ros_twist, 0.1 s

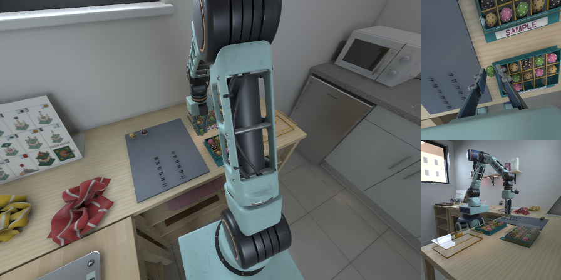R 504 -41 98, 2 -1 -100, 9 -100 1, 27. Base. Camera -7 107 627, 62 -23 -75, -35 -93 0

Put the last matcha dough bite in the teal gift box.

twist: {linear: {x: -0.173, y: -0.213, z: 0.002}, angular: {x: 0.00, y: 0.00, z: 0.00}}
gripper: {position: 0.026}
cmd_vel: {linear: {x: 0.000, y: 0.000}, angular: {z: 0.00}}
